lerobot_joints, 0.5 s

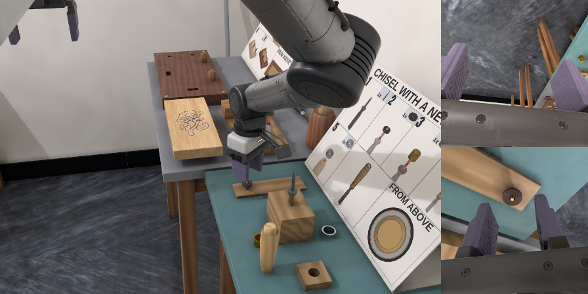R joints 14 46 -42 70 52 -60 -28, 397 -455 67, 0 0 -100, -65 76 0, 43. L joints 60 6 -75 95 61 -103 82, 443 -71 387, 0 0 -100, 0 -100 0, 94. Torso joints 625. Camera -376 -237 623, 83 -17 -53, -19 -98 0
{"right_j1.pos": 13.5, "right_j2.pos": 46.0, "right_j3.pos": -41.7, "right_j4.pos": 69.9, "right_j5.pos": 51.8, "right_j6.pos": -59.7, "right_j7.pos": -27.8, "right_grip.pos": 46, "left_j1.pos": 60.4, "left_j2.pos": 6.0, "left_j3.pos": -75.1, "left_j4.pos": 95.0, "left_j5.pos": 61.0, "left_j6.pos": -102.5, "left_j7.pos": 81.9, "left_grip.pos": 100, "t1.pos": 624.8}

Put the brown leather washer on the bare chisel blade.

{"right_j1.pos": 15.1, "right_j2.pos": 42.2, "right_j3.pos": -42.3, "right_j4.pos": 62.2, "right_j5.pos": 51.7, "right_j6.pos": -56.7, "right_j7.pos": -31.0, "right_grip.pos": 46, "left_j1.pos": 60.4, "left_j2.pos": 6.0, "left_j3.pos": -75.1, "left_j4.pos": 95.0, "left_j5.pos": 61.0, "left_j6.pos": -102.5, "left_j7.pos": 81.9, "left_grip.pos": 100, "t1.pos": 624.8}
